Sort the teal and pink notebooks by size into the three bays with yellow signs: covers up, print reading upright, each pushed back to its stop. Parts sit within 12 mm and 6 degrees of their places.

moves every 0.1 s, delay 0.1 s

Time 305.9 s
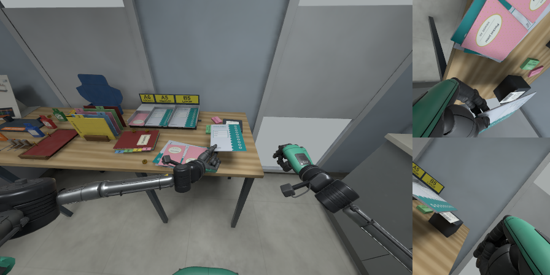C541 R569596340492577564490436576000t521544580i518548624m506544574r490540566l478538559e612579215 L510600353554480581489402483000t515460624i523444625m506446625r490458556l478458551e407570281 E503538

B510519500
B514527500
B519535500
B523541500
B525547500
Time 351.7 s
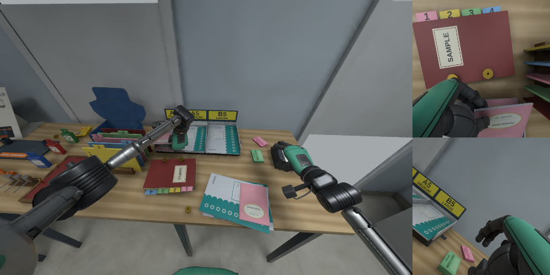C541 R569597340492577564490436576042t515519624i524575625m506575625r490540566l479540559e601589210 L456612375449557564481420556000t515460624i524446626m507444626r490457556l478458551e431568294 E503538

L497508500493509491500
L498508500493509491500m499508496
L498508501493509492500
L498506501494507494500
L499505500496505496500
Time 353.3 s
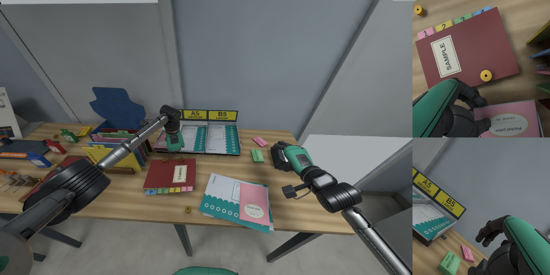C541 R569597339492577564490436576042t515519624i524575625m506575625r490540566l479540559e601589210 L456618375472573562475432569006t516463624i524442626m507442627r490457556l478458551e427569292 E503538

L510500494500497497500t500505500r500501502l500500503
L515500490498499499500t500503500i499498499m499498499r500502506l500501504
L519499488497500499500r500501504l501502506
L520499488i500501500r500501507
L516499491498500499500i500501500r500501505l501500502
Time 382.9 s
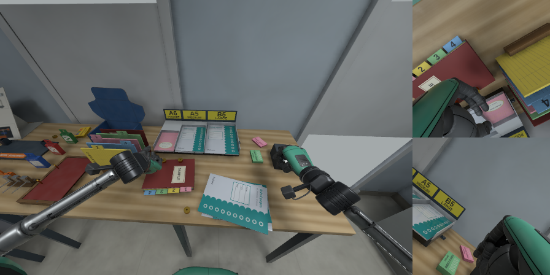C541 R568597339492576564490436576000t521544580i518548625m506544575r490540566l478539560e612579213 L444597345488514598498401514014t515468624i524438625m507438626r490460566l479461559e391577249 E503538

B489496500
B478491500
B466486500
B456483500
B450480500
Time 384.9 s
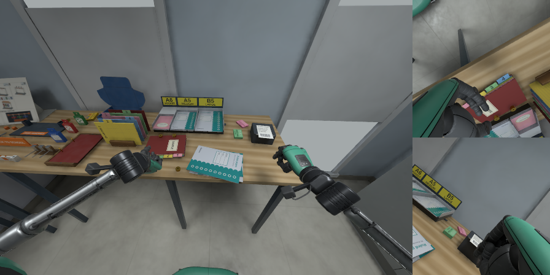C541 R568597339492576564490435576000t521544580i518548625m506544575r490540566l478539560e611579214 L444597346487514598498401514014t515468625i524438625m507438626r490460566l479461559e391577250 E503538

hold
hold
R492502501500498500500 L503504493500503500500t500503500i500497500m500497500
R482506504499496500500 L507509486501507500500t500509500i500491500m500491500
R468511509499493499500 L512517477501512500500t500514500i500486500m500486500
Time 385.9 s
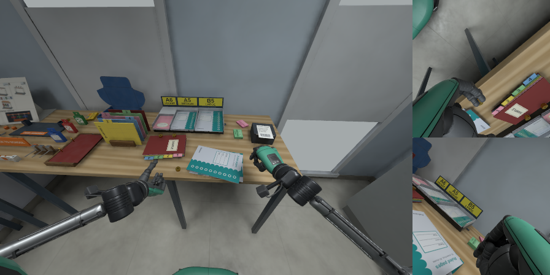C541 R545604345482578559477438575000t521544580i518548625m506544575r490540566l478539560e607586227 L454609329516511598501401511058t515489625i524417625m507417626r490460566l479461559e382568238 E503538

R450517514498488499500 L522530474502518500500
R449516513498488500500 L524533480501517500500
R449517513498489500500 L526537486501516499500
R449517513498489500500 L528539492501515499500
R451517513498489500500e478499536 L529541496501514500500
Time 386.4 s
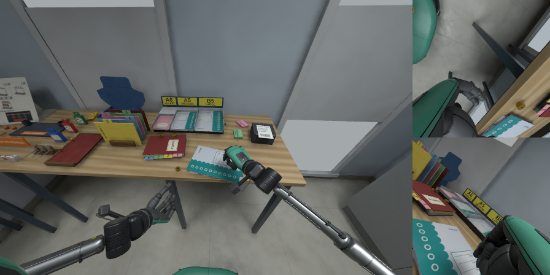C541 R516614352471581551459441570000t521544580i518548625m506544575r490540566l478539560e595591249 L469628316548507588502400507060t515491625i524416625m507416626r490460566l479461559e384571233 E503538

R454519512499491500500e477499533 L529541499501513500500
R459522511499494500500e472504524 L524534500501511500500
R466524508 L517524500500508500500
R479519504500499500500 L508511500500505500500
R492514500 L503504499
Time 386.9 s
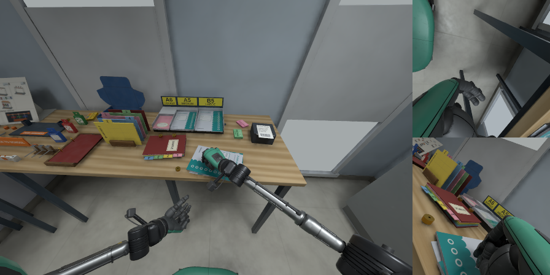C541 R496624357466582546451443566000t521544580i518548625m506544575r490540566l478539560e584592259 L481644315563505578503400504060t515491625i524416625m507416626r490460566l479461559e391581235 E503538

R500509500
R501506500
R501505500
Ri499499500
hold
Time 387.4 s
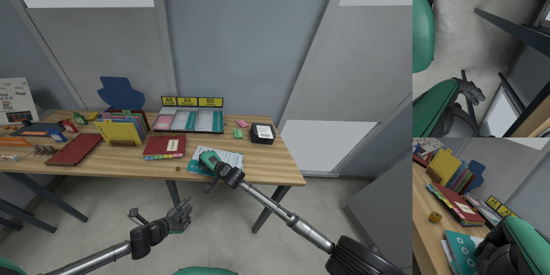C541 R494628358465581547451442565000t521544580i517549625m506544575r490540566l478539560e580594259 L482645315564505576503400504060t515491625i524416625m507416626r490460566l479461559e392581236 E503538

hold
R497499500i500498499
R490494500
R477493499i500497499
R466495499
R460499498i500500501
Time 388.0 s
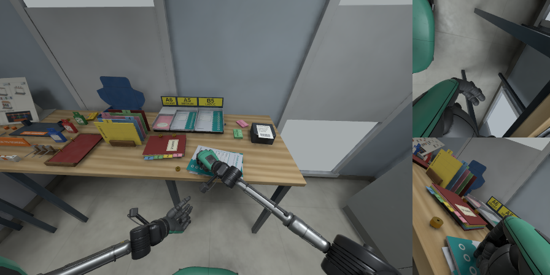C541 R489626357466582546451443566000t521544580i517547624m506544575r490540566l478539560e577594259 L482645315564505576503400504060t515491625i524416625m507416626r490460566l479461559e391581235 E503538

R462501497i500502501
R475504498
R492506499
R506505498
R513502495
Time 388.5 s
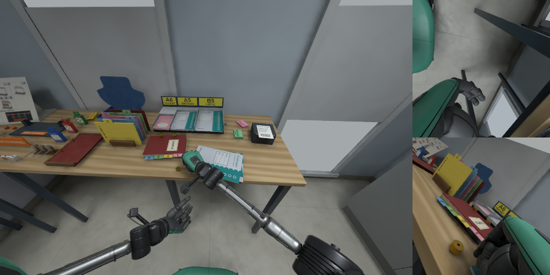C541 R475627357466582546451443566000t521544580i517548625m506544575r490540566l478539560e564597260 L482645315564505576503400504060t515491625i524416625m507416626r490460566l479461559e392581236 E503538

R516500489
R516500483
R516500480i500499500
R516500480
R516500480
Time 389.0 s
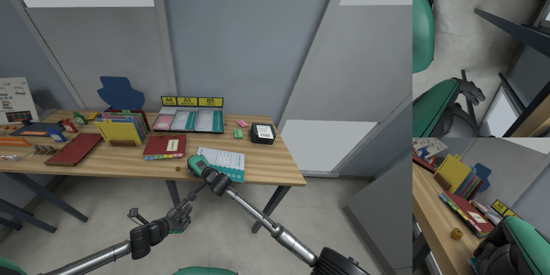C541 R482628350466582546451443566000t521544580i517548625m506544575r490540566l478539560e572599253 L482645315564505576503400504060t515491625i524416625m507416626r490460566l479461559e392581235 E503538

R517500481
R518500482
R519500483
R520500484
R519499485
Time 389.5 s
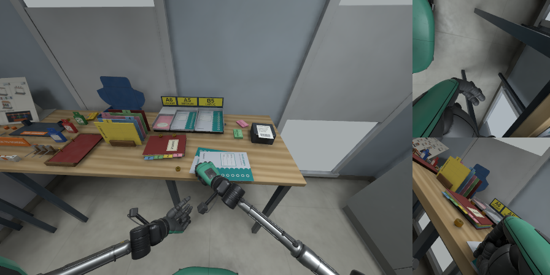C541 R491628341466582546451442566000t521544580i518547624m506544575r490540566l478539560e581599244 L482645315564505576503400504060t515491625i524416625m507416626r490460566l479461559e392581236 E503538

R515493489
R509487494
R503489498
hold
hold
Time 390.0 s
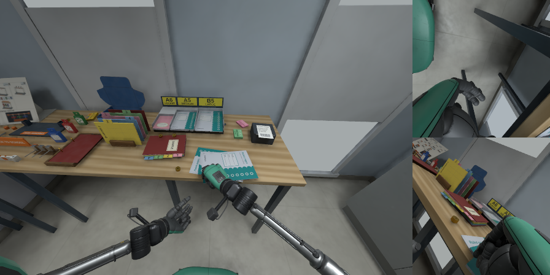C541 R498624336466582546451442566000t521544580i518547624m506544575r490540566l478539560e588597240 L482645315564505576503400504060t515491625i524416625m507416626r490460566l479461559e392581236 E503538

hold
R508499505500502500500 L501494501t500497500i500503500m500503500
R517498511500505500500 L503487502t500494500i500505500m500505500
R530496519500510500500e503499497 L506478503i500505500m500505500
R539494526500514500500 L508471504t500498500i500501501m500501500
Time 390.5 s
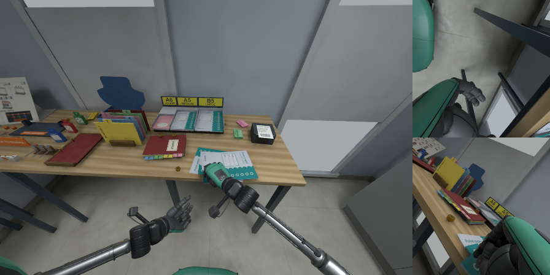C541 R502623339468582548454443568000t521544580i518547624m506544575r490540566l478539560e589597239 L483641315564505576503400504053t515487625i524420625m507419626r490460566l479461559e391579237 E503538

R545493530500515500500 L507473504t501494499i500503500m500503499r500500499l500499499
R546493531500515500500 L505480503t500500499i500501500m500501500r500500501l500499500
R545494531500516500500 L503490502t500494499i500504499m500504499r500500499
R544494530501516499500 Lt500502500i500499500m499500500r500500501l500500501
R543496529501515499500 Li500499500m500499500
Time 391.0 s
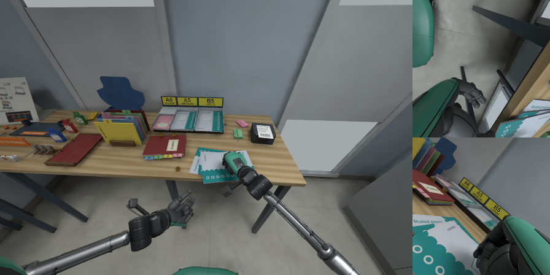C541 R523620353480582554472443577000t521544580i518547624m506544575r490540566l478539560e589597239 L485632317564505576503400504046t515483624i524423625m507422625r490460566l479460559e389577240 E503538

R542500528500513500500
R537510525500508500500
R530518520500504500500
R518518511
R506513504
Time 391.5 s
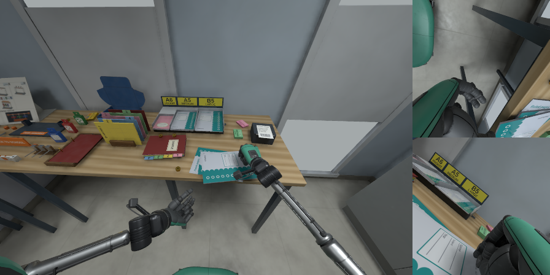C541 R544624367490582556487443581000t521544580i518547624m506544575r490540566l478539560e587597242 L485632317564505576503400504048t515485624i524422625m507422625r490460566l479461560e389577240 E503538

R499509500 L500499499
R499506499
hold
hold
hold
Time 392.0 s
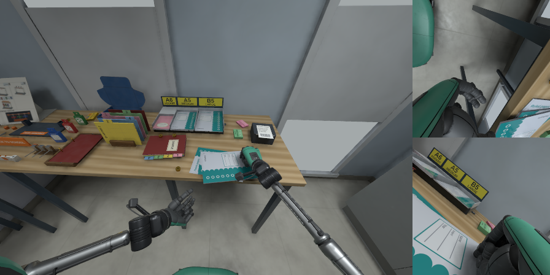C541 R545628368490582557487442581000t521544580i517548624m506544575r490540566l478539560e586598243 L485631317564505576503400504048t515485624i524422625m507422625r490460566l479461560e389577240 E503538

Ri499501500
R500502500
R504498502
R510494506i499502501
R521494511
R530497515i500501500
R534499516
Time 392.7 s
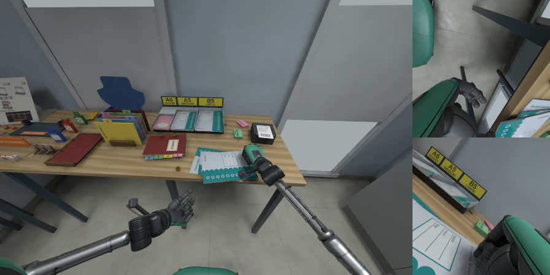C541 R550626370491582556487443581000t521544580i517549625m506544575r490540566l478539560e589596245 L485631317564505576503400504048t515485624i524422625m507422625r490460566l479461560e389577240 E503538

R532501515
R521504510
R506506504
R494505499
R487502499
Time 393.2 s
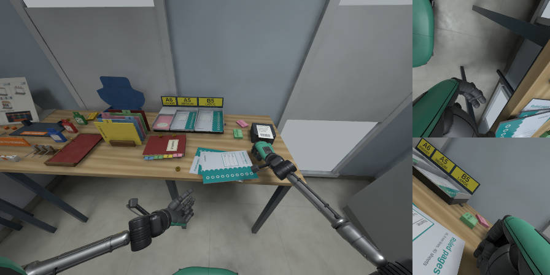C541 R561628376490582556487443581000t521544580i517548624m506544575r490540566l478539560e594591250 L485631317564505576503400504048t515485624i524422625m507422625r490460566l479461560e389577240 E503538

R482500501
R480499504
R479500505
R479500506i499503501e485505507
R479500505e485504507
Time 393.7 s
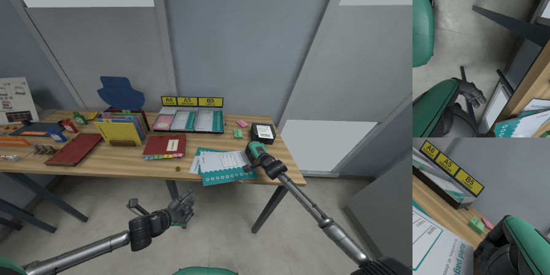C541 R553628378490582557487443581000t521544580i517548624m506544575r490540566l478539560e589593251 L485631317564505576503400504048t515485624i524422625m507422625r490460566l479461560e389577240 E503538

R479499505e485504506
R479499504i500502501e483505505 L500500500
R480499503e484505504
R484492502i500498500e491502504
R490487502i500497499e498499504
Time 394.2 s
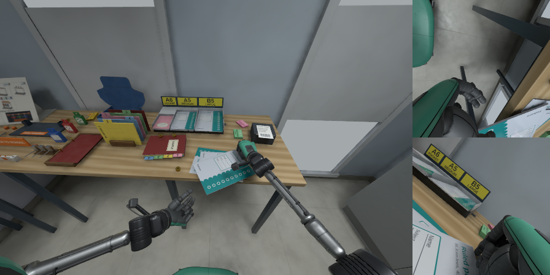C541 R542628380490582556487443581000t521544580i517552626m506544575r490540566l478539560e581596254 L485632317564505576503400504048t515485624i524422625m507422625r490460566l479461560e389577240 E503538

R495489501i501496499e501499502
R499496500e501499501
hold
Ri500499500
R500499500 L501500499
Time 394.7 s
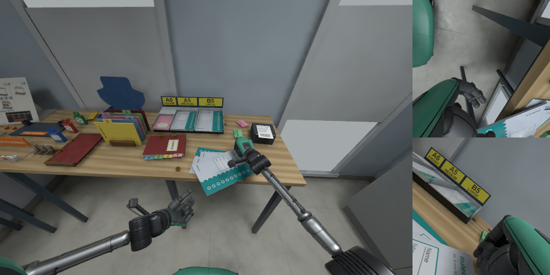C541 R540624380490582556487443581000t521544580i518548625m506544575r490540566l478539560e580596255 L485632317564505576503400504048t515485624i524422625m507422625r490460566l479461560e389577240 E503538

R502492500 L504500497500499500500
R505483500 L509500494500497500500e509512491
R516474498 L516499488500494500500
R526469493501500500500 L521499484500492500500
R530471481501501500500 L519499486500492500500
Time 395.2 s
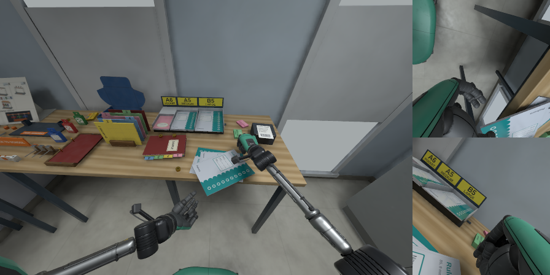C541 R544617380491582557487443581000t521544580i518548624m506544575r490540566l478539560e585594255 L490632313560505580503400504048t515485624i524422625m507422625r490460566l479461560e393582236 E503538

R527477469502501500500 L514499490500494500500
R523480461502501500500 L507499494
R522482458502501500500
R521483456503501501500
R522484455503501501500
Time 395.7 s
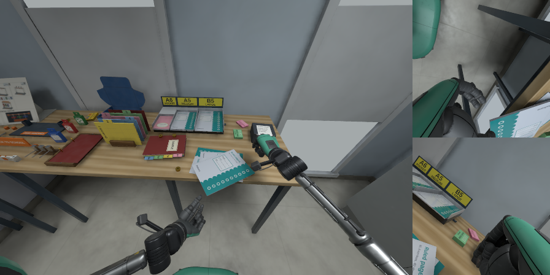C541 R557605362492580560488440579000t521544580i518548624m506544575r490540566l478539560e600590240 L495631310554505584503400504048t515485624i524422625m507422625r490460566l479461560e399588232 E503538

R522484455503501500500
R521484457502501500500
R517487465502501500500
R512491476
R506496488
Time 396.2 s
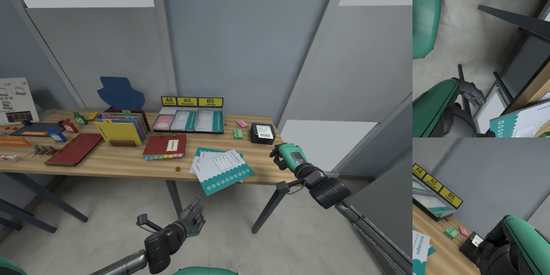C541 R567597342492577564490436576000t521544580i518548624m506544575r490540566l478539560e609583217 L494631310554505584503400504048t515485624i524422625m507422625r490460566l479461560e399588232 E503538

R503499496
hold
hold
R500500500 L503500504t500497500i500503500m500502500
L506500508t500495500i500505500m500505500
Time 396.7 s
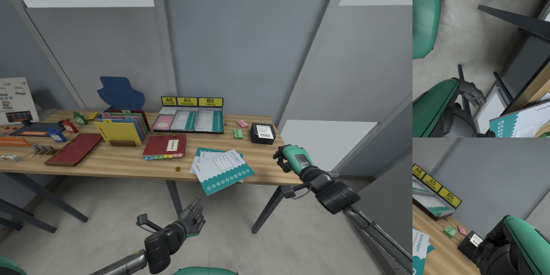C541 R568597340492577564490436576000t521544580i518548624m506544575r490540566l478539560e610581213 L495632310554505584503400504048t515485624i524422625m507422625r490460566l479461560e399588232 E503538

L509501515
L512502520t500496500i500505500m500505500
L514501521t500497500i500504500m500505500
L513501520t500497500i500504500m500505500
L512501519t500497500i500504500m500505500
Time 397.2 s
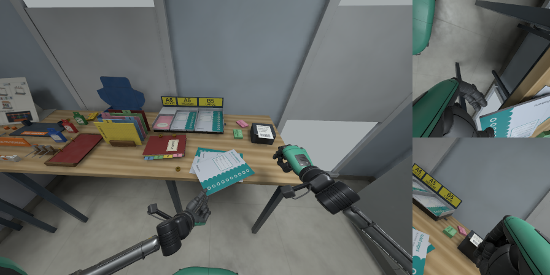C541 R568597340492577564490436576000t521544580i518548624m506544575r490540566l478539560e610581213 L500632319554505584503400504034t515478624i524429625m506430625r490460566l479461560e405592238 E503538

L511501517t500497500i500504500m500505500
L507500511t500497500i500504500m500505500
L503500504t500497500i500504500m500505500
L500500500t499496500i500504500m500505500
Li500505500m500505500
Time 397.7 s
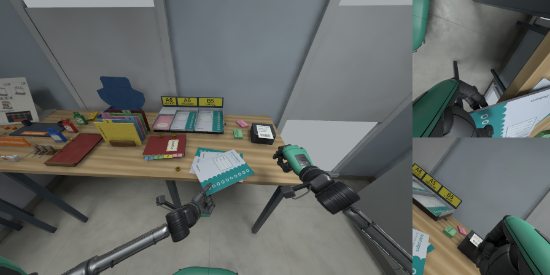C541 R568597340492577564490436576000t521544580i518548624m506544575r490540566l478539560e610581213 L504633325554505584503400504021t515474624i524436625m506438625r490460566l479461560e410595243 E503538

Lt500496500i500505500m500505500
Lt500496500i500505500m500505500
Lt500496500i500505500m500505500
Lt500496500i500505500m500501500
Lt500496500i500505500m500499500
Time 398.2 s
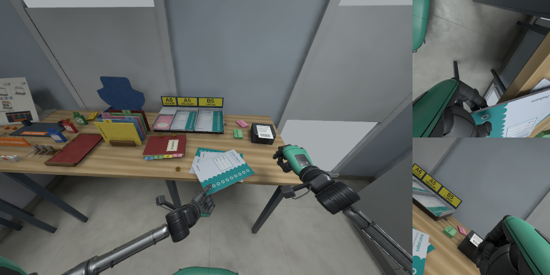C541 R568597340492577564490436576000t521544580i518548624m506544575r490540566l478539560e610581213 L504633325554505584503400504009t515468624i524443625m507444626r490460566l479461560e410595243 E503538

Lt500496500i500505500
Lt500496501i500501500
Lt500496500
Lt500495500
Lt500494500
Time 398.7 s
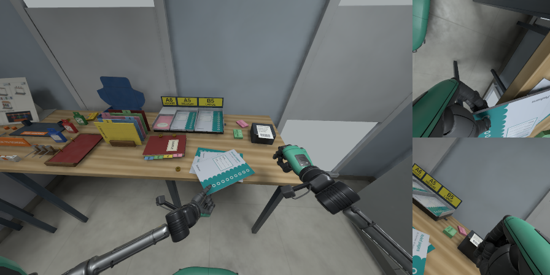C541 R568597340492577564490436576000t521544580i518548624m506544575r490540566l478539560e610581213 L504633325554505584503400504003t515462625i524445626m507443626r490460566l479461560e410595243 E503538

Lt500493498i499506498m499504498r500500499l500500499
Lt501487494i498511496m499508496r500500497l500500497
Lt502480491i496515494m499511495l501500497
Lm500509496r500500497
L500497500501500499500i497513495r500500497l501499498
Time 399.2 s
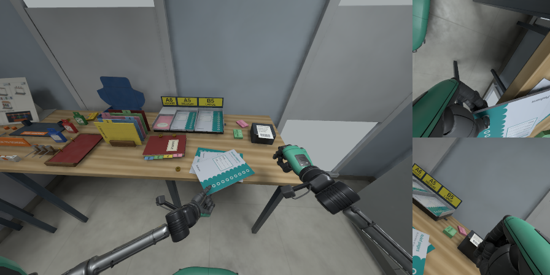C541 R568597340492577564490436576000t521544580i518548624m506544575r490540566l478539560e610581213 L504633325554505584503400504000t515460624i523446626m506446624r490460563l479461557e410595243 E503538

L500494499503500498500r500500497l500500498
L500490498506500497500t503480491r500500497l500500498
L500486498508500495500i497512495r500500497l500500498
L498483499509499494500e499502484
L496482499509498494500t503479491m499507497r500499498l500499498
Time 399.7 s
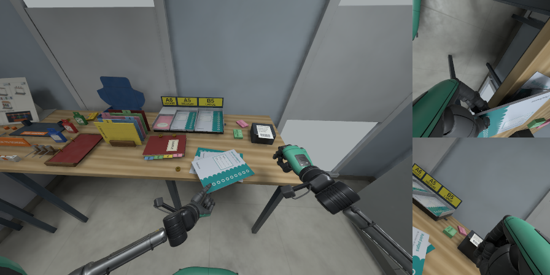C541 R568597340492577564490436576000t521544580i518548624m506544575r490540566l478539560e610581213 L504627324554493584496400494000t515461624i525448626m507446624r491460559l479460553e409595239 E503538

L492483501508495496500
L488483505507492497500
L483485508505488498500r499499499l500499499
L478486510503485498500
L474486512502483499500
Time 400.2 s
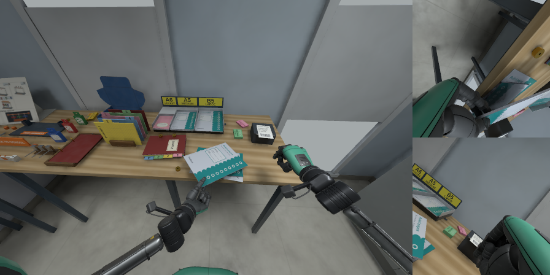C541 R568597340492577564490436576000t521544580i518548624m506544575r490540566l478539560e610581213 L496618327539482590493402484000t515461624i525448625m507446624r490459557l478458552e410596231 E503538

L472486513502482499500r500499499
L471486513502481500500
L472487513502481500500e517508492
L472487514501481500500e519508495
L472487514501481499500
